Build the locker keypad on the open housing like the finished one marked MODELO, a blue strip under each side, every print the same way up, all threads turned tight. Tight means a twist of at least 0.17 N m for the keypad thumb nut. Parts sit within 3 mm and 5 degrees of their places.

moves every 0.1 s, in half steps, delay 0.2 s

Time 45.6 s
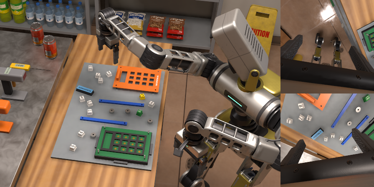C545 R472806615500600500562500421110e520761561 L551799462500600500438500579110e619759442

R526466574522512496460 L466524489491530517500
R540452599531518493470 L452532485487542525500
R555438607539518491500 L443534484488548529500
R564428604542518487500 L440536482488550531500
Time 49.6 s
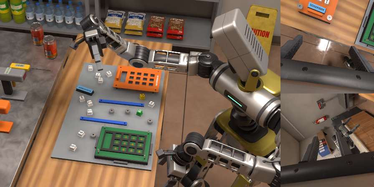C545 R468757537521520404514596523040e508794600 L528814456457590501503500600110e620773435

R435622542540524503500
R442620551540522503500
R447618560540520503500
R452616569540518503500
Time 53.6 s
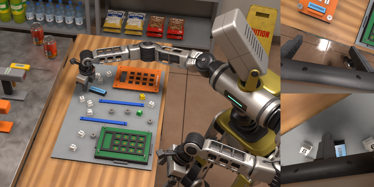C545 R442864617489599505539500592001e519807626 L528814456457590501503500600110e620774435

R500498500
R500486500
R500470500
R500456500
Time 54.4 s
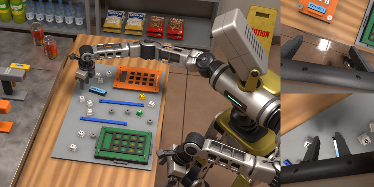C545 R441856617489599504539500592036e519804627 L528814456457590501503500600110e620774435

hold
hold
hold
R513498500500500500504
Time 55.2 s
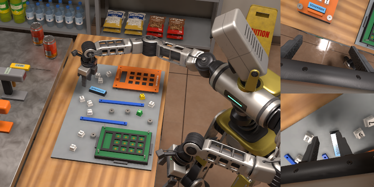C545 R446852617489599505539500592040e521802631 L528814456457590501503500600110e620774435

R539504499
R518504499
hold
hold
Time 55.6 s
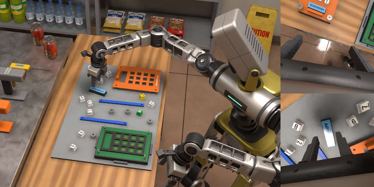C545 R456852617489599505539500592040e529796641 L528814456457590501503500600110e620774435

hold
R504522499
R508542498
R506550498
R502548501
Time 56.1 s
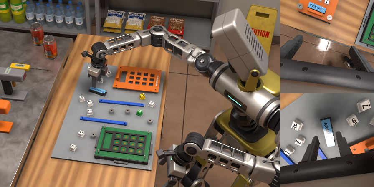C545 R457854617489599505539500592040e530796642 L528814456457590501503500600110e620774435

R500534500
R500518500500500500460
hold
R500502500
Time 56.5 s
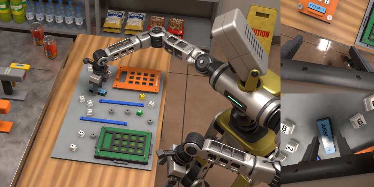C545 R458864617489599505539500592040e530797642 L528814456457590501503500600110e620774435

hold
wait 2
R501480498500498500500
R502456491500494500500
R505428469500480500500
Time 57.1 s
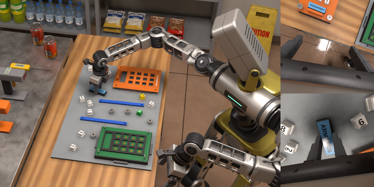C545 R458864617489599505539500592025e529797641 L528814456457590501503500600110e620774435

R510416443500464500500
R516436414500444500500
R521468387500426500500
R524490376500418500500
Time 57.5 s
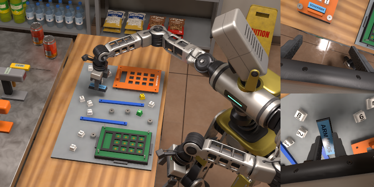C545 R459850610488599503524500597025e530796642 L528814456457590501503500600110e620774435

R525498374499418498500
R525500374499418498500
R525500374500416500500
R526502376498416501500
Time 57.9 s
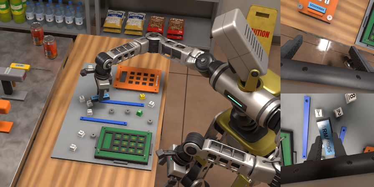C545 R464846584489599496465500594025e523802634 L528814456457590501502500600110e620774435

R526502377498418501500
R526512384500422500500
R523524393500428500500
R517530422500448500500
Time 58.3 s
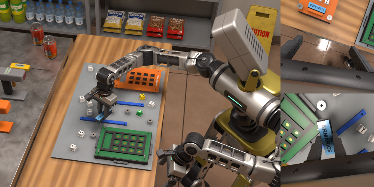C545 R470846556494599490416500554025e515809618 L528814456457590501502500600110e620774435

R511528453498468501500
R506518477498484501500
hold
hold
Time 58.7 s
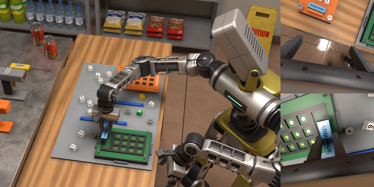C545 R473852538498599489401500515025e511813605 L528814456457590501503500600110e620774435

hold
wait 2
R501500502
hold
hold
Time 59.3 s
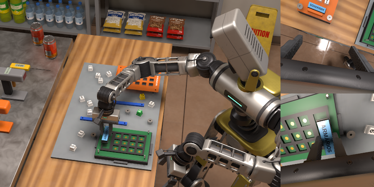C545 R474853538498599488401500513025e511813604 L528814456457590501503500600110e620774435

hold
R501500498
R502500493
R503500489
R504500486
R505500488
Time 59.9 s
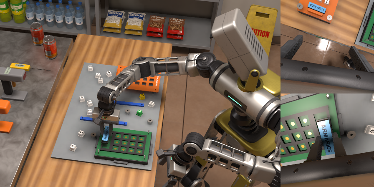C545 R474853537498599488401500514025e511813604 L528814456457590501503500600110e620774435

R503500491
R503500495
hold
hold
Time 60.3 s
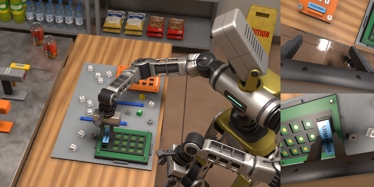C545 R475853534498599488401500514025e511813602 L528814456457590501503500600110e620774435

hold
R500512500
R500522500
R500526500
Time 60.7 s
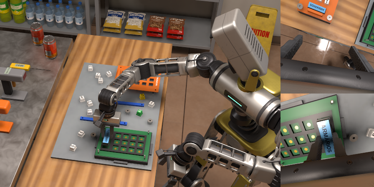C545 R475853534498599488401500514025e511813602 L528814456457590501503500600110e620774435

R500522500
hold
R500504500
hold
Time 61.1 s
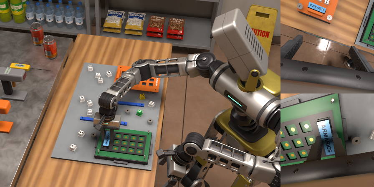C545 R475858534498599488401500513025e512815602 L528814456457590501503500600110e620774435

hold
R500502500500500500510
R500502500500500500507
hold
L500500500
R501486502500498500500
